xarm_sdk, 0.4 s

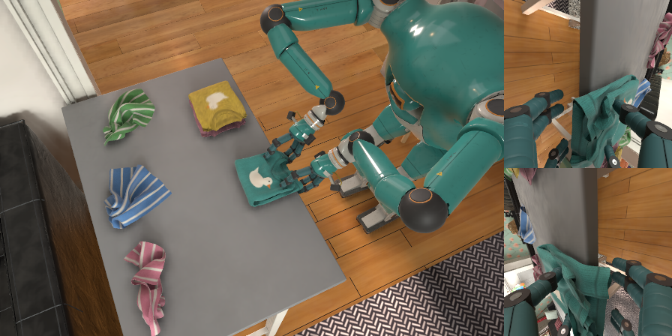R 537 -37 696, 77 10 -63, -64 0 -77, 69, tips 0 -43 145, 12 43 146, -12 43 147. L 534 71 695, 76 -11 -64, 65 0 76, 71, tips 0 45 145, 12 -43 147, -12 -43 147. Base. Camera 880 507 1740, -21 -45 -87, -91 41 2
right.set_servo_cartesian([537.0, -36.9, 696.2, -129.5, 3.6, -85.5])
right.set_gripper_position(467)
right.move_thumb(0.0, -43.5, 145.3)
right.move_index(11.5, 43.0, 146.3)
right.move_middle(-11.5, 42.9, 146.7)
left.set_servo_cartesian([534.4, 70.9, 694.8, 130.2, 4.1, 85.5])
left.set_gripper_position(477)
left.move_thumb(0.0, 44.6, 145.2)
left.move_index(11.5, -43.3, 146.5)
left.move_middle(-11.5, -43.3, 146.5)
base.move(0.0, 0.0, 0.0)

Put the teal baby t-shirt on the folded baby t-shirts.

right.set_servo_cartesian([535.0, -37.5, 701.1, -129.5, 3.6, -85.6])
right.set_gripper_position(366)
right.move_thumb(0.0, -35.6, 145.3)
right.move_index(11.5, 35.2, 146.3)
right.move_middle(-11.5, 35.1, 146.7)
left.set_servo_cartesian([532.5, 70.9, 699.7, 130.2, 4.1, 85.5])
left.set_gripper_position(377)
left.move_thumb(0.0, 36.8, 145.2)
left.move_index(11.5, -35.5, 146.5)
left.move_middle(-11.5, -35.5, 146.5)
base.move(0.1, 0.0, 0.0)
